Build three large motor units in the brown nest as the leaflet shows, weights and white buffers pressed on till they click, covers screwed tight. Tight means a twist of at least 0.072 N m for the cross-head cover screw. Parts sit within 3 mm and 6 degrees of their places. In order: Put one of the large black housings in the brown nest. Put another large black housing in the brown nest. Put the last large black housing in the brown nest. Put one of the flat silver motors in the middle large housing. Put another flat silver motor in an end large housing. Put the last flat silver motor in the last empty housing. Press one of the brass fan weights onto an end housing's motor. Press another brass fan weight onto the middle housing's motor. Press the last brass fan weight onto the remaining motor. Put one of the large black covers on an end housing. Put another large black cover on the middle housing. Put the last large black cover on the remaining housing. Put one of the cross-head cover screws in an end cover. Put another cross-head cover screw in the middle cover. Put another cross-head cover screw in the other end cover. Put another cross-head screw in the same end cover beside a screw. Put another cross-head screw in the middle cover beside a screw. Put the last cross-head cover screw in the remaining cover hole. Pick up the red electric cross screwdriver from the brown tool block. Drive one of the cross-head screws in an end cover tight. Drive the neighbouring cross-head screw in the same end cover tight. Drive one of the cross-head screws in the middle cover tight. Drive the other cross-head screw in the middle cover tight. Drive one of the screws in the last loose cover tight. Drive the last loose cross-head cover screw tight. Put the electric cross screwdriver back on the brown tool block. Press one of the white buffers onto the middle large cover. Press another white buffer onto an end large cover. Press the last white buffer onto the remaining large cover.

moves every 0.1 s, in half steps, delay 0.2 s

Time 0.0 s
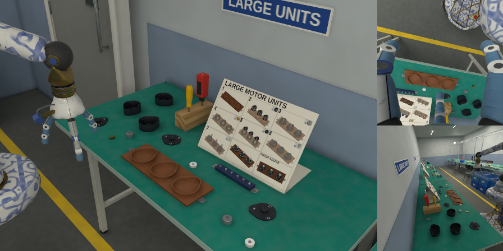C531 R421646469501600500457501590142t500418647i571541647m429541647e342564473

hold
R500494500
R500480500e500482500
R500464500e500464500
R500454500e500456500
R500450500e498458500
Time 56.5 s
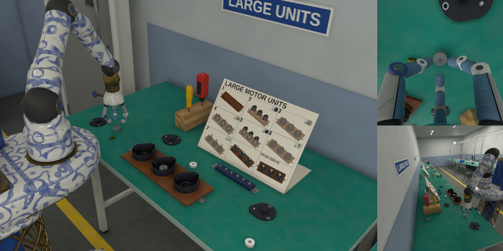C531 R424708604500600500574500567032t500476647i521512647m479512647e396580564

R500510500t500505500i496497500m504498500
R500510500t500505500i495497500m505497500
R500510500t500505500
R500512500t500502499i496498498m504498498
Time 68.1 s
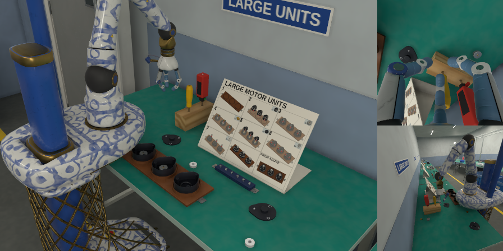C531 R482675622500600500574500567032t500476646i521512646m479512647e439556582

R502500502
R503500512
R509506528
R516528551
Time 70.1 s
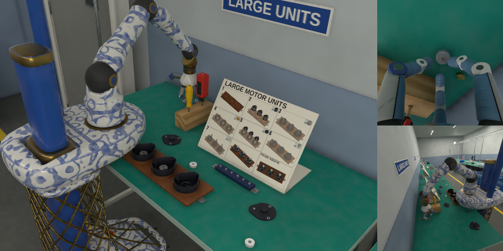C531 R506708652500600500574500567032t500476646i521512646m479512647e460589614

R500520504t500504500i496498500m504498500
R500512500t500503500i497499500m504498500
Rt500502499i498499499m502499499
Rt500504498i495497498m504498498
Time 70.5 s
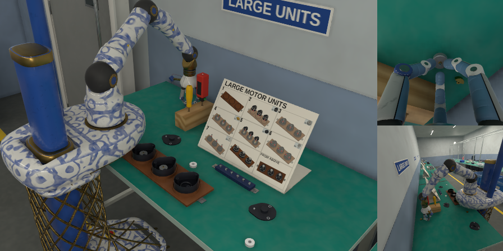C531 R506712654500600500575501566018t500483647i513508646m484509647e461593616

Rt500501500i499500500m501499500
Rt500503499i497498499m503498499
R500502500
Rt500499501i502501501m500500501
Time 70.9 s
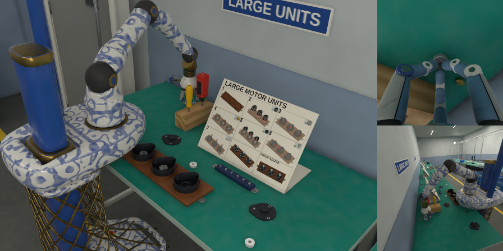C531 R506712654500600500575500566010t500487645i511506645m488507645e461593616

R500504500
R500504500
R500504500
R500504500
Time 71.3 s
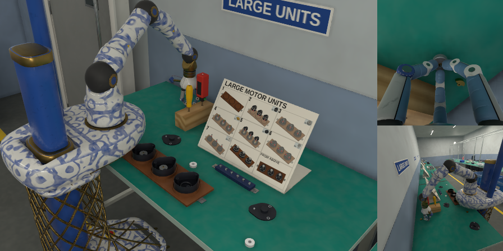C531 R506713654500600500575500566011t500486646i511507646m488507646e462593616

R500500500
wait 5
Rm499501500
Rt500503500i498499500m502499500
Rt500505500i496498500m504498500
Rt500505500
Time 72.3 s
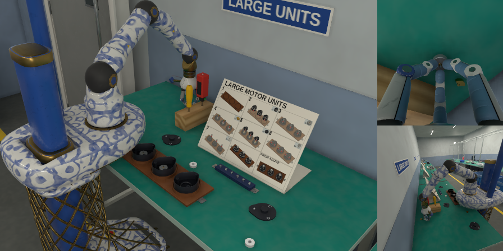C531 R506713654500600500575500566011t500486647i512507646m488507646e462593616

Rt500505500i496498500m504498500
Rt500505500i496497500m504498500
R500500502t500499500i496497500m504497500
Rt500502499i498499499m502499499
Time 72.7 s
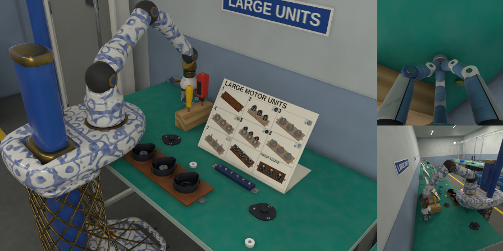C531 R505713654500600500575500566002t500492647i508505647m492505647e462593616

Rt500505497i496497497m504498497
Ri497498497
Rm503498498
Rt500504498i496498498
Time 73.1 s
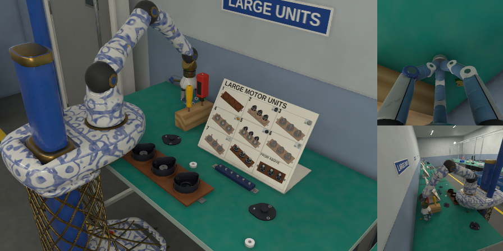C531 R505713654500600500575500566000t500492647i507504647m494504646e462593616

hold
Ri496497498
R500496500
R500480500
R500458498
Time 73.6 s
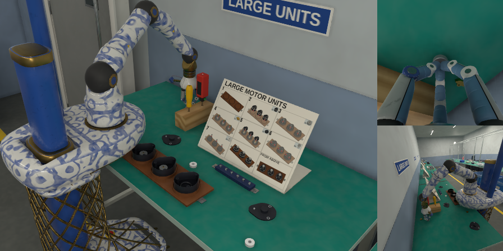C531 R505713654500600500575500566000t500493647i507505646m494504646e462593616

R500426496
R498400496
R498384492
R497378486
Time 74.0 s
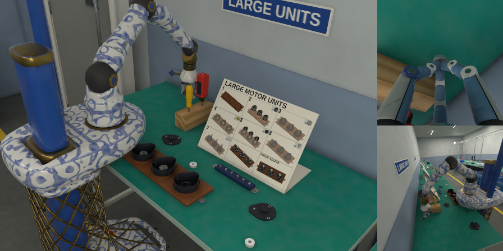C531 R506704654500600500575500566000t500493647i507504647m494504646e459588613

R495378476
R494382464
R491392445
R487404427
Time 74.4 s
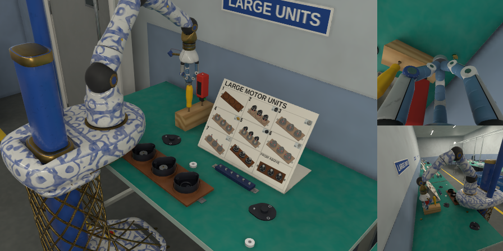C531 R505675650500600501575499566000t500493647i507504647m494504646e453573604

R483430405
R481462389
R480494381
R480516381
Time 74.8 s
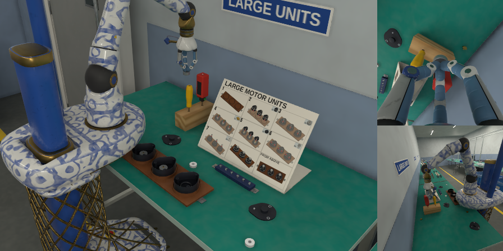C531 R502658633501600501575499566000t500493647i507504647m494504646e446560587

R482530381
R484538381
R486540381
R488540381
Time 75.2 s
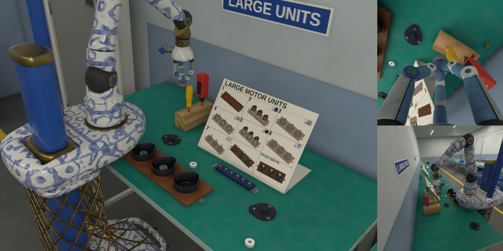C531 R497662607500600501575499566000t500493647i507504647m494504646e442553572

R492538381
R496538382
R498538382
R502540384
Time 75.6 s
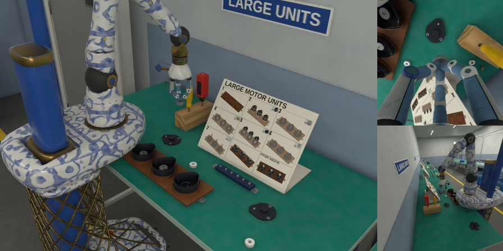C531 R495670582500600501575500566000t500493647i507504647m494504646e440551562

R506540382
R510540382
R512540382498500498500i496496497m503499498
R514540383e568520491
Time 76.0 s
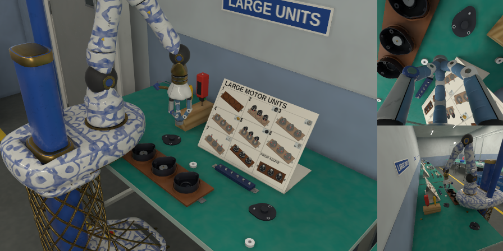C531 R495679556500600500575500567000t500493647i507504647m494504646e445551559

R516540381e577526480
R518538383498500500500e578530464
R516540381e573534447
R516540383e567538437
